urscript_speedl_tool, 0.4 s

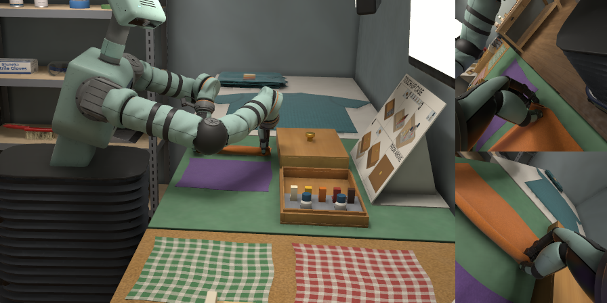R 122 531 1697, 0 100 1, 12 -1 99, 2, tips 13 27 104, 20 42 105, 5 42 104. L -87 531 1710, 0 100 -1, 12 1 99, 6, tips 13 -28 104, 20 -51 105, 5 -42 106. Base. Camera 553, 0 30 95, 100 -1 0

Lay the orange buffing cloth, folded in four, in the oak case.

speedl(in_tool([0.000, -0.029, -0.010, 0.00, 0.00, 0.00]), a=5) # right
rq_move(117) # right
set_thumb([-0.002, -0.027, 0.001]) # right
set_index([-0.003, 0.038, -0.004]) # right
set_middle([-0.001, 0.038, 0.000]) # right
speedl(in_tool([0.000, -0.030, -0.010, 0.00, 0.00, 0.00]), a=5) # left
rq_move(66) # left
set_thumb([-0.002, 0.036, -0.001]) # left
set_index([-0.001, -0.032, -0.002]) # left
set_middle([0.000, -0.053, -0.002]) # left
set_base([0.000, 0.000, 0.000])
